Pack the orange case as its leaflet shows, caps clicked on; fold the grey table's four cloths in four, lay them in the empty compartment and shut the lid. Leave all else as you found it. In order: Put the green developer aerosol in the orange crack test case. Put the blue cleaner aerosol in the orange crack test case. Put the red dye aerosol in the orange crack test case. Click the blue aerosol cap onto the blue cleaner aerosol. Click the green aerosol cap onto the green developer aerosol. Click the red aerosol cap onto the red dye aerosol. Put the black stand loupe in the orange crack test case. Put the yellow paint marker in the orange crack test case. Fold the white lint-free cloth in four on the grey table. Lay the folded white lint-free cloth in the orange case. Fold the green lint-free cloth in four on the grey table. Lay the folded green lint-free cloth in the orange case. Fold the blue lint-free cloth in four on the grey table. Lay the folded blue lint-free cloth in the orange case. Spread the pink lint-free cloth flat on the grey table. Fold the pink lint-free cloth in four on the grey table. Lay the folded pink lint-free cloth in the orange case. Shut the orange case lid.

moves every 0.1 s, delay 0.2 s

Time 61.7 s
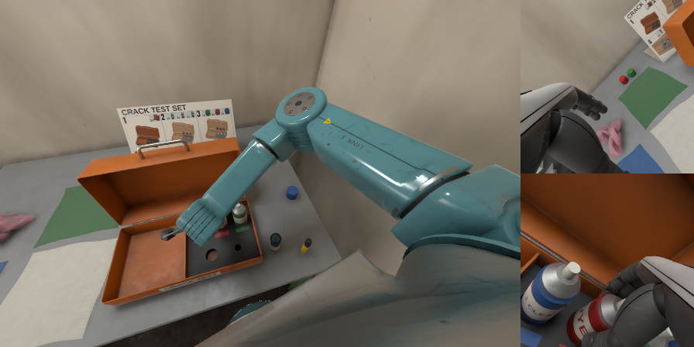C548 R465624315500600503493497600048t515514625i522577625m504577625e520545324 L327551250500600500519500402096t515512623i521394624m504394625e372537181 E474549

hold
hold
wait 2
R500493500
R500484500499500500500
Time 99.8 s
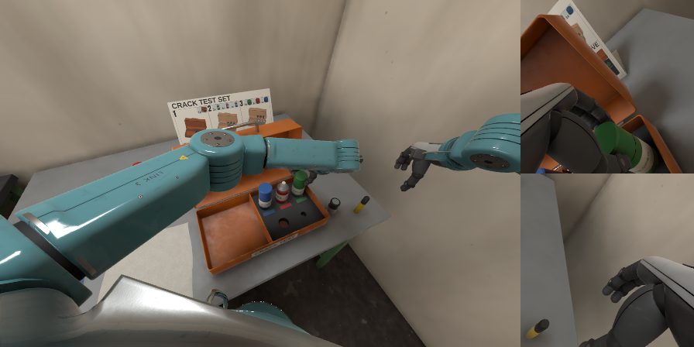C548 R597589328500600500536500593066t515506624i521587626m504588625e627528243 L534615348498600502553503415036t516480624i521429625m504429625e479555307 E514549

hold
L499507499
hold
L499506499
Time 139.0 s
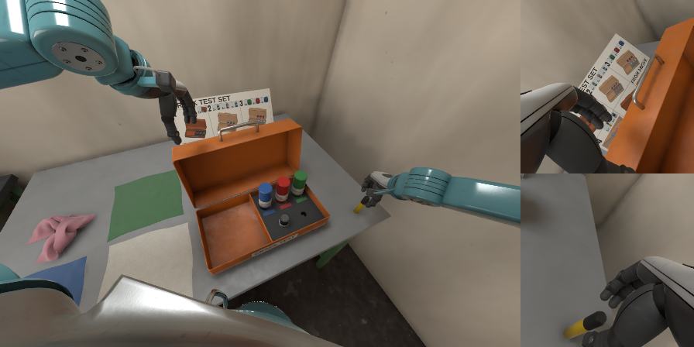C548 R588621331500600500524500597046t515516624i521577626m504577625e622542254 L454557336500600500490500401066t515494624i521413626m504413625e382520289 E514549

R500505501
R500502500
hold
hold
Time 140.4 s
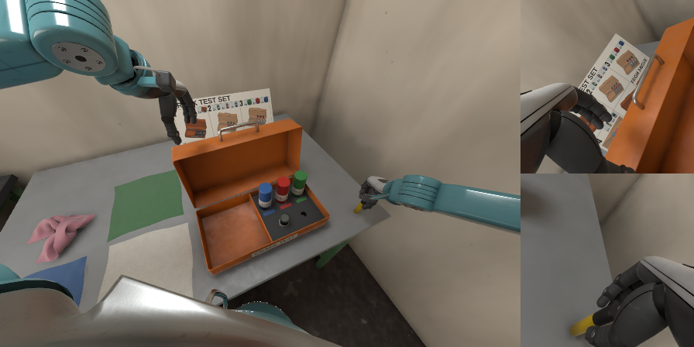C548 R588626331500600500524500597027t515524625i521564626m504568625e622545254 L454557336500600500490500401066t515494624i521413626m504413625e382520289 E514549

Rt500505500i500495500m500495500
Rt500505500i500494500m500495500
Rt500500499i500499500m500495500
Rt500500499m500495500
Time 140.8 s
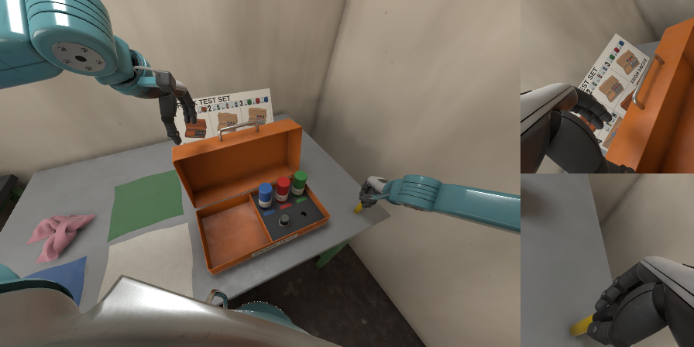C548 R588626331500600500524500597015t515529625i521558626m504561625e622545254 L454557336500600500490500401066t515494624i521413626m504413625e382520289 E514549

Rm500495500
Rm500497500
Rt500506499i500495499m500499499
Rt500510498i500493498m500499498
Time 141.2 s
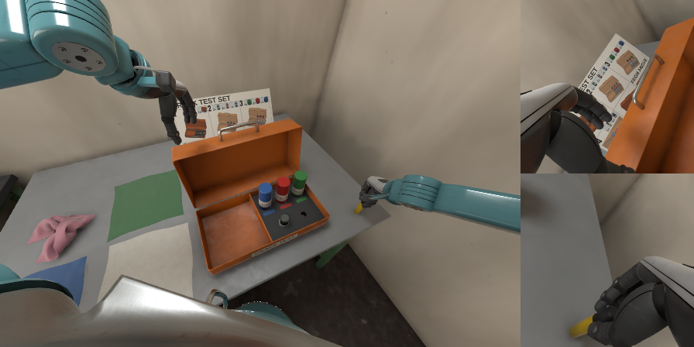C548 R588625331500600500524500597013t515528624i521557626m504556626e622545254 L454557336500600500490500401066t515494624i521413626m504413625e382520289 E514549

Rt500509498i500494498
Rm500497499
hold
hold
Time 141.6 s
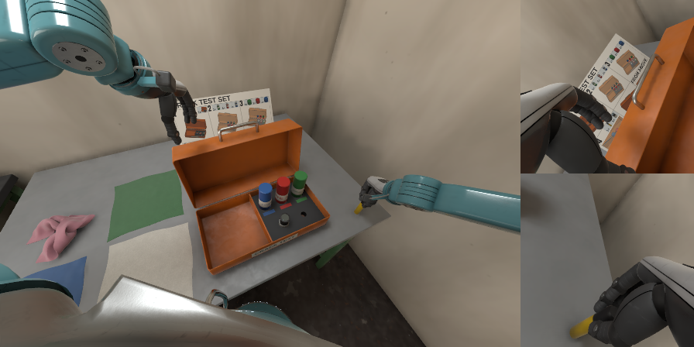C548 R588626331500600500524500597011t515530624i521555626m504556625e622545254 L454557336500600500490500401066t515494624i521413626m504413625e382520289 E514549

R500494500
R500486500
R500478500
R500472500
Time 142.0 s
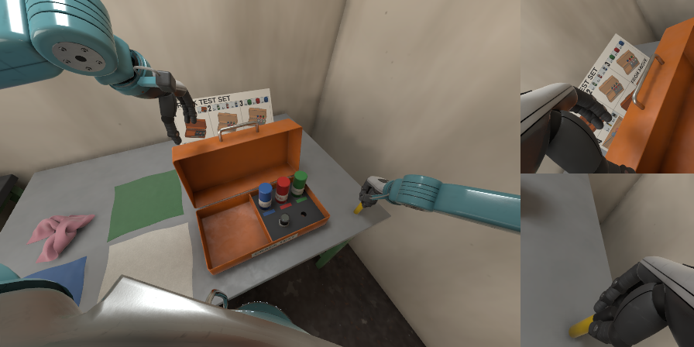C548 R588625331500600500524500597011t515530624i522555625m503556626e622544254 L454557336500600500490500401066t515494624i521413626m504413625e382520289 E514549

R499468500
R498467500
R491469500e500483500
R482474498e497485505
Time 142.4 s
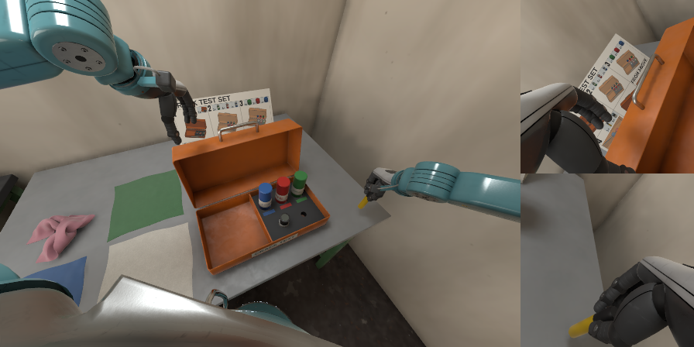C548 R588614331500600501524499597011t515530624i522555625m503556626e623539252 L454557336500600500490500401066t515494624i521413626m504413625e382520289 E514549

R471485497e493492512
R463494496500500500500e489498518
R460499495e486500521
R459500495501500500500
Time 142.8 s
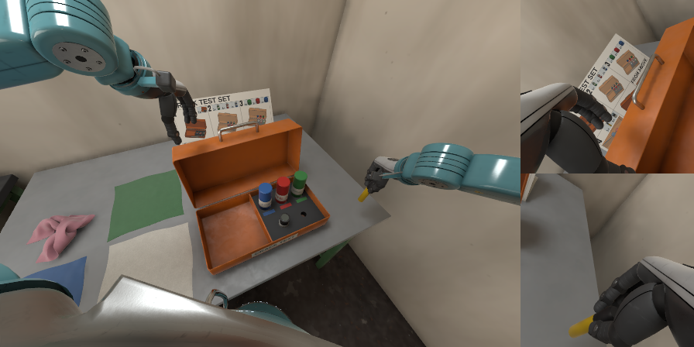C548 R581603330500600501524499597011t515530624i522555625m503556626e622534254 L454557336500600500490500401066t515494624i521413626m504413625e382520289 E514549

R459500495
R459500495t502508498i499495498m501497498
R460500495
R460500495501500500500
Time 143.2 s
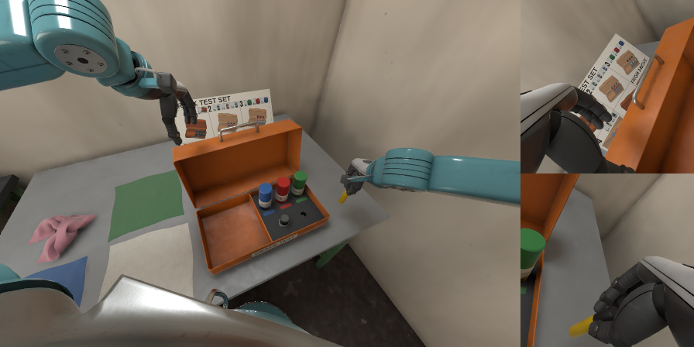C548 R564603328500600502524498597010t515530624i522555625m503556626e616535263 L454557337500600500490500401066t515494624i521413626m504413625e382520289 E514549

R460500495
R461502495t500508498
R468508496
R478515498501500500500
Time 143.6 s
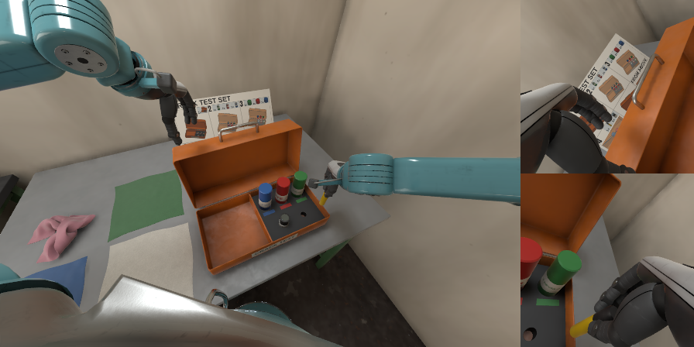C548 R547603326500600503524497597011t516530624i521556625m504556625e606536273 L454557337500600500490500401066t515494624i521413626m504413625e382520289 E514549

R489519499
R495520499
R499519500
R500518500
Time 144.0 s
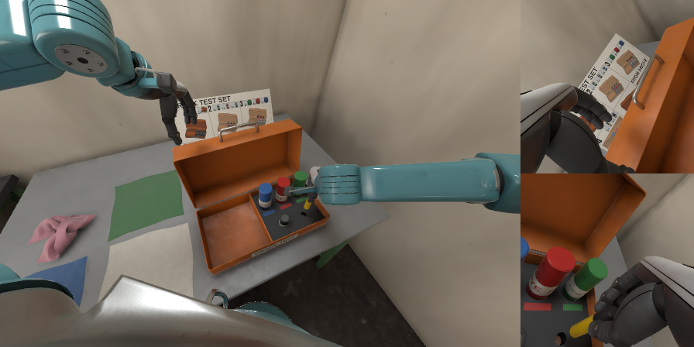C548 R537609325501600503524496597011t515530624i521555625m504556625e598541279 L454557337500600500490500401066t515494624i521413626m504413625e382520289 E514549

R500515500
R500511500
R500505500
hold
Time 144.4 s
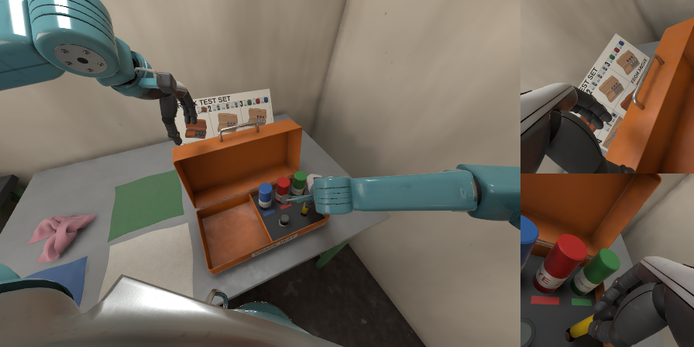C548 R536616325500600503524497597011t515530624i521555625m504556625e597545279 L454557337500600500490500401066t515494624i521413626m504412625e382520289 E514549

hold
hold
R501501500
hold
R501501499499500499500
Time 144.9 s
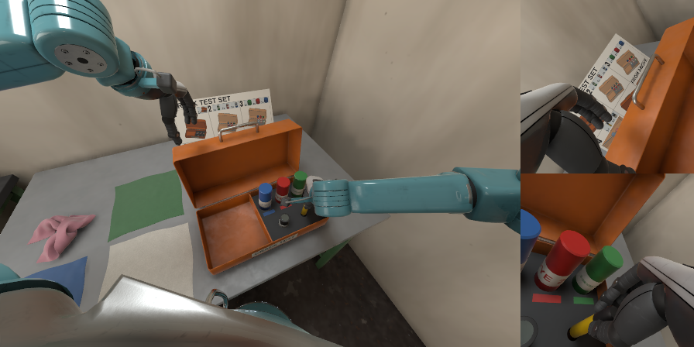C548 R536618325500600504524496597011t515530624i521555625m504556625e597546279 L454557337500600500490500401066t515494624i521413626m504413625e382520289 E514549

R500501499
R500504500
R500506500
R500507500
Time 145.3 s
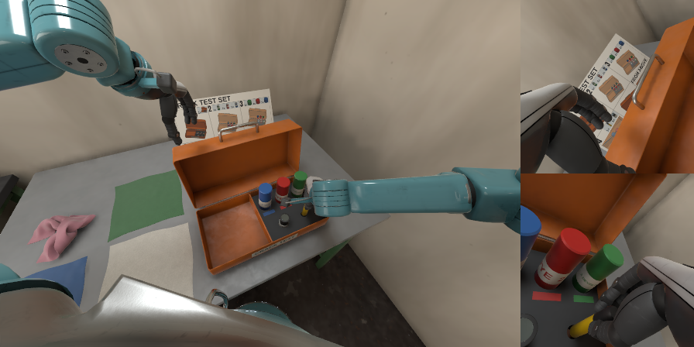C548 R537618325501600503524497597011t515530624i521555625m504556625e597546279 L454557337500600500490500401066t515494624i521413626m504413625e382520289 E514549

R500507500
R500507500e498501502
R500507500
R500506500
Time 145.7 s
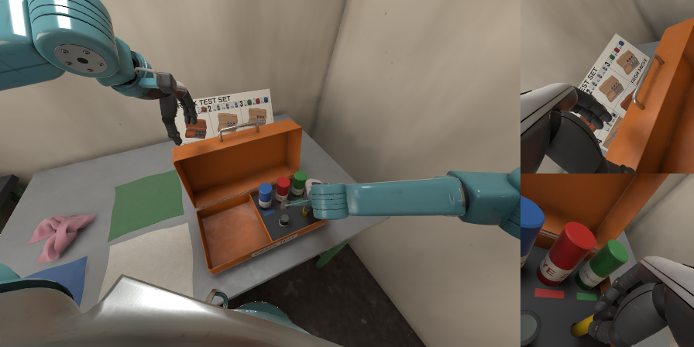C548 R537621325501600503524497597011t515530624i521555625m504556625e596548279 L454557337500600500490500401066t515494624i521413626m504413625e382520289 E514549

R500505500
R500505500
R500504500
hold
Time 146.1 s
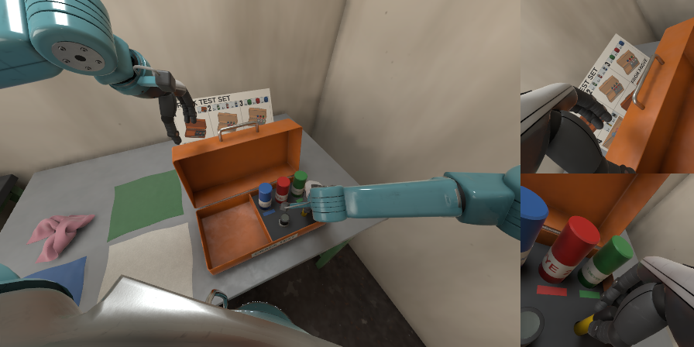C548 R537623325501600503524497597011t515530624i521555625m504556625e595548280 L454557336500600500490500401066t515494624i521413626m504413625e382519289 E514549

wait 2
Rt500504499i500497499m500499500
Rt500501500i500499500m500499500
Rt500499500i500501500m500501500
Rt500498500i500502500m500502500
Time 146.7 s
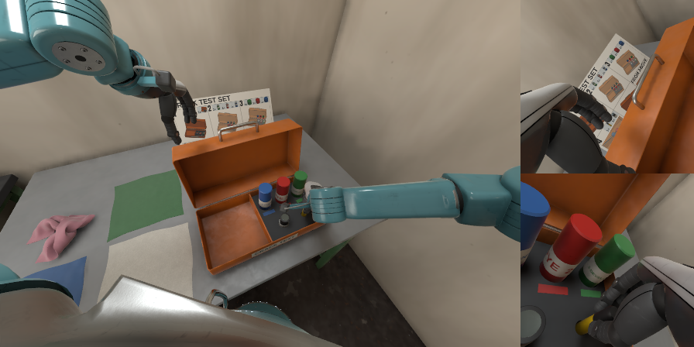C548 R537624325501600503524497597011t515530624i521556625m504556625e595548280 L454557336500600500490500401066t515494624i521413626m504413625e382519289 E514549

Rt500498500i500503500m500503500
Rt500497500i500503500m500503500
Rt500493500i500512500m500511500
Rt500489500i500515500m500515500
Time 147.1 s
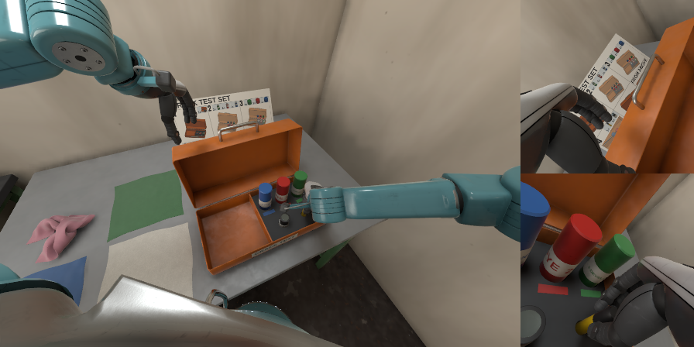C548 R537624325501600503524497597015t515528624i521558626m504558625e595548280 L454557336500600500490500401066t515494624i521413626m504413625e382519289 E514549

Rt500492500i500513500
Rt500497500
Rt500501500
hold
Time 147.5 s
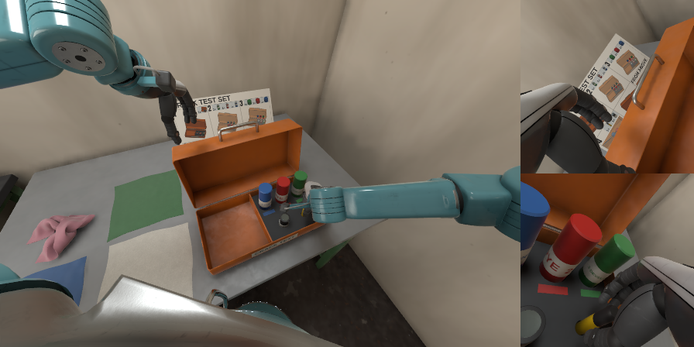C548 R537624325501600503524497597039t515518624i521572626m504572625e595548280 L454557336500600500490500401066t515494624i521413626m504412625e382519289 E514549

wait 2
R500492500
R500482500
R501472498
R503466496t500498500i500502500m500502500
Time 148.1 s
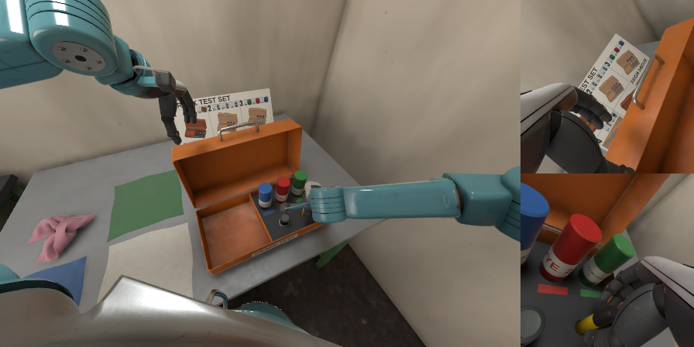C548 R537623325501600503524497597040t515519624i521574626m504574625e595548280 L454557336500600500490500401066t515494624i521413626m504413625e382519289 E514549

R508465487500499500500t500495500i500505500m500505500
R513467478499498500500
R518472471498497500500
R520476468498497501500
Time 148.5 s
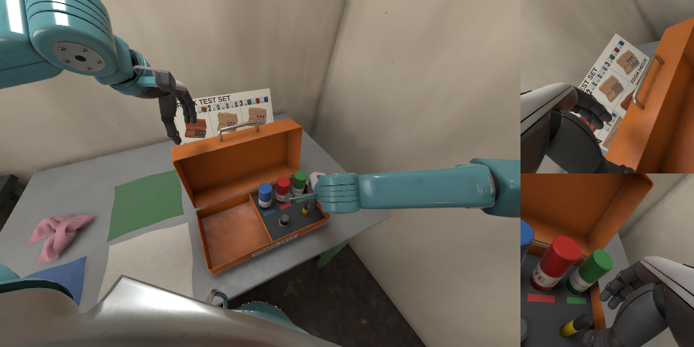C548 R538610322501600503524497597044t515518624i521576626m504576626e600540278 L454557336500600500490500401066t515494624i521413626m504413625e382519289 E514549

R519479468498498501500
R517482471498498500500
R514486477499498500500
R511489483499498500500
